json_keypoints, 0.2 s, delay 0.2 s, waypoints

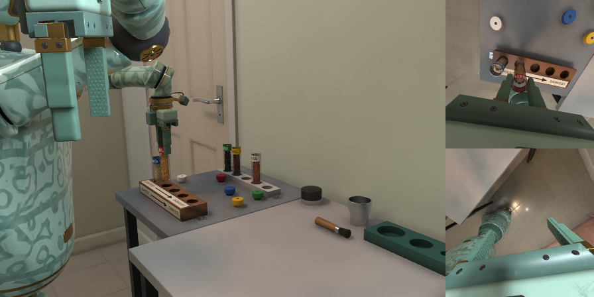R 347 -453 1192, 0 0 -100, 0 -100 0, 110. L 334 372 949, -1 0 -100, 50 -87 0, 30. Base. Camera 466 -880 1261, 3 97 -25, 100 -4 -3
{"right": {"points": [347.0, -452.9, 1312.0, 346.6, -387.8, 1192.1, 346.5, -517.8, 1192.0]}, "left": {"points": [334.6, 372.7, 1069.3, 346.4, 350.5, 949.3, 321.4, 393.8, 949.3]}, "base": [0.0, 0.0, 0.000]}

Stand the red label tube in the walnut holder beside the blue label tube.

{"right": {"points": [347.0, -452.8, 1311.6, 347.0, -387.8, 1191.6, 347.0, -517.8, 1191.6]}, "left": {"points": [333.6, 372.3, 1066.9, 345.3, 353.2, 946.9, 323.3, 391.4, 946.8]}}
